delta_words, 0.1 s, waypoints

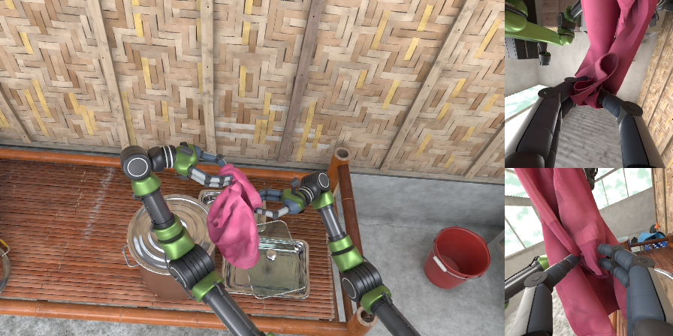R 101 1152 716, -96 -10 -25, -27 26 93, 25, tips 0 -21 146, 12 21 147, -12 21 147. L 4 949 678, 93 12 -34, 35 0 94, 0, tips 0 8 145, 12 -8 148, -12 -8 149. Camera 1783, 6 80 60, 100 -7 0

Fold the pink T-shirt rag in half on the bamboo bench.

R right 0 tipaway 0 close 15t500508500i500492500m500492500 L away 1 ccw 1t500470482i500526486m500528485
